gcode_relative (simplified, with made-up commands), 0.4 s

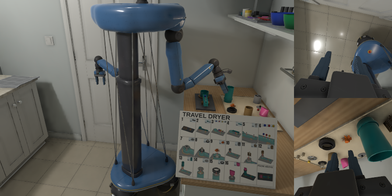R 405 -486 945, 9 -50 -86, 99 17 0, 26. L 80 564 851, 0 0 -100, 50 -87 0, 56. Base. Camera -1067 -945 1547, 70 58 -42, 64 -77 0

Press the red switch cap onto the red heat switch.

T1 G91 G1 X34.3 Y-105.4 Z-9.3 A2.7 B0.8 C-5.7 S26.1
